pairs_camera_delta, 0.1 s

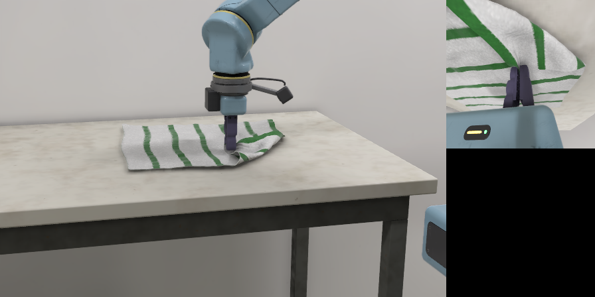R 13 -11 1285, -1 96 28, 21 27 -94, 2. Camera 1188, 1 -97 -26

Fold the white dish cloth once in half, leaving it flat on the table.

position x=-12 y=-29 z=+3 rotation rx=+0.2 ry=-2.1 rz=-0.2 grip=-2
